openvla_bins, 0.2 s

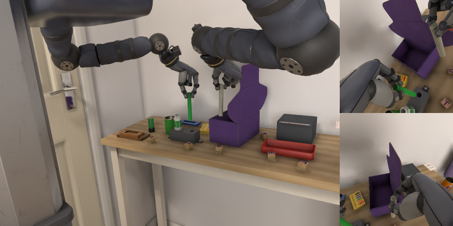R 173 -89 870, -9 67 74, 96 -14 24, 3, tips 15 34 124, 16 60 125, 7 45 63, -10 42 56, -22 42 51. L 74 -70 993, 7 96 26, -89 18 -41, 8, tips 15 -33 124, 23 -55 126, 6 -57 125, -10 -40 61, -21 -39 55. Base. Camera 389, -7 -96 -26

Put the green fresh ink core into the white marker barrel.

128 128 128 128 128 128 0 128 128 128 128 128 128 128 128 128 128 128 128 128 128 128 111 109 133 128 128 128 0 129 126 128 128 129 127 128 128 128 128 128 127 128 127 127 128 128 128
